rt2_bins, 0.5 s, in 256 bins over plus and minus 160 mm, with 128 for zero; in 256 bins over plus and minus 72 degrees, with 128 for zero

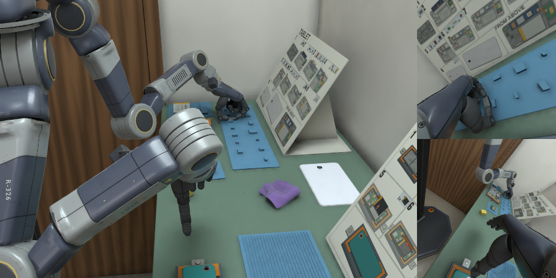R 318 -185 115, 0 9 -100, 3 100 9, 96, tips 15 -12 123, 21 106 124, 4 106 125, -13 107 122, -28 104 102. L 480 440 2, 2 0 -100, -98 -21 -2, 13, tips 17 -27 106, 17 -66 108, 6 -44 72, -10 -40 64, -21 -40 58. Base. Camera 324 -816 559, 5 90 -44, 100 -7 -3

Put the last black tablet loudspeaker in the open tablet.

0 128 128 128 128 128 128 0 128 128 128 128 128 128 128 128 128 128 128 128 128 128 128 129 128 129 128 128 128 255 129 127 128 129 130 128 128 128 124 128 128 125 128 128 126 128 128 128
